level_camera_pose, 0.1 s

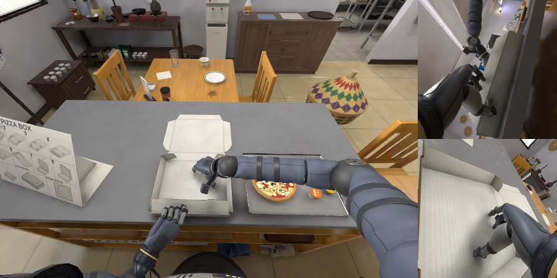R -23 666 338, -1 100 1, -76 -1 65, 67, tips 17 -10 123, 16 100 125, 6 43 74, -10 40 66, -21 39 60. L -119 627 192, 1 48 88, -71 62 -33, 29, tips 16 -17 107, 16 -78 108, 6 -44 74, -10 -40 66, -21 -39 60. Base. Camera 680, 0 77 64, 100 0 0
R494666335499600501424499565067t500500500i500500500m500500500r500500500l500500500 L470657298501548588429562467029t500500500i500500500m500500500r500500500l500500500 B500500500

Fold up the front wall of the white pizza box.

R495670334500600500424500565051t502502500i502491502 L469657299501549587441570461030t499500499i499500501l501500501
